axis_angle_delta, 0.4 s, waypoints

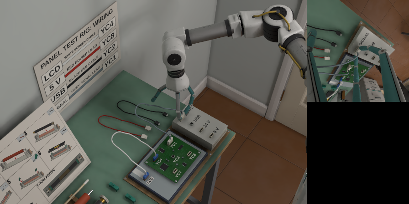R 524 -247 79, -19 5 -98, -97 12 19, 97, tips 0 -132 181, 16 2 200, -17 1 200. Base. Camera 142 731 1437, 29 -56 -78, -89 -46 0

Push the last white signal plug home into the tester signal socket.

position: -0.2 0.0 -0.6; gripper: 8.3; thumb: 0.0 0.0 0.0; index: -2.3 -0.4 -0.8; middle: 2.3 -0.1 -0.7
base: 0.0 0.0 0.0
